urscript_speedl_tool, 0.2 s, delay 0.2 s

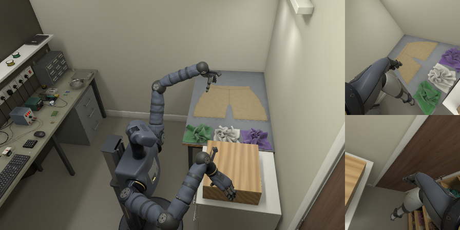R 178 1149 705, 0 100 0, 86 0 -51, 96, tips 15 -12 123, 21 106 124, 4 106 125, -13 107 122, -28 104 102. L 193 1014 1407, 0 100 0, -52 0 -85, 96, tips 15 12 123, 21 -106 124, 4 -106 125, -13 -107 122, -28 -104 102. Base. Camera 1517, -4 67 74, 100 7 0

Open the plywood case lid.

speedl(in_tool([-0.070, 0.005, 0.000, -0.01, 0.01, 0.11]), a=5) # right
rq_move(0) # right
set_thumb([0.000, 0.000, 0.000]) # right
set_index([0.000, 0.000, 0.000]) # right
set_middle([0.000, 0.000, 0.000]) # right
set_ring([0.000, 0.000, 0.000]) # right
set_little([0.000, 0.000, 0.000]) # right
speedl(in_tool([0.078, 0.027, 0.000, 0.00, 0.04, 0.12]), a=5) # left
rq_move(0) # left
set_thumb([0.000, 0.000, 0.000]) # left
set_index([0.000, 0.000, 0.000]) # left
set_middle([0.000, 0.000, 0.000]) # left
set_ring([0.000, 0.000, 0.000]) # left
set_little([0.000, 0.000, 0.000]) # left
set_base([0.000, 0.000, 0.10])
